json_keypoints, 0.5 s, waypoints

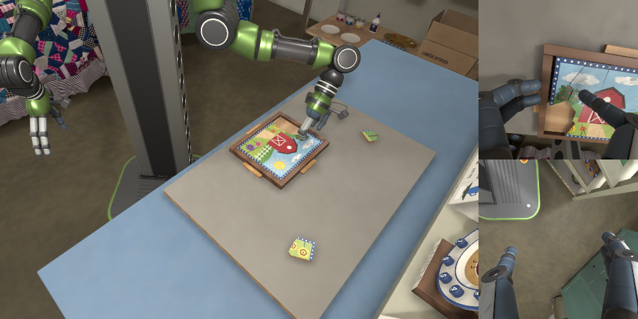R 237 -196 834, 24 4 -97, 96 12 24, 126, tips 0 -75 146, 12 74 147, -12 74 147. L 165 575 849, 0 0 -100, 79 -61 0, 52, tips 0 37 132, 12 -31 131, -12 -31 131. Base. Camera 848 351 1496, -65 1 -76, -4 100 5
{"right": {"points": [208.7, -199.8, 950.4, 167.0, -204.1, 816.4, 307.7, -187.0, 851.6], "thumb": [0.0, -74.9, 145.6], "index": [11.5, 73.7, 146.7], "middle": [-11.5, 73.7, 146.7]}, "left": {"points": [164.9, 575.3, 969.1, 193.4, 553.0, 849.2, 136.8, 597.0, 849.0], "thumb": [0.0, 37.4, 131.6], "index": [11.5, -31.5, 130.6], "middle": [-11.5, -31.4, 130.6]}, "base": [0.0, 0.0, 0.000]}

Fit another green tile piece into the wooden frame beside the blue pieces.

{"right": {"points": [207.9, -200.4, 950.3, 166.7, -204.9, 816.1, 307.3, -187.9, 851.9], "index": [11.5, 73.6, 146.8], "middle": [-11.5, 73.6, 146.8]}, "left": {"points": [147.5, 694.3, 984.0, 181.0, 690.0, 864.1, 114.5, 697.1, 863.9], "thumb": [0.0, 33.2, 129.6], "index": [11.5, -30.9, 130.5], "middle": [-11.5, -31.5, 130.5]}, "base": [-0.3, 0.3, 0.000]}
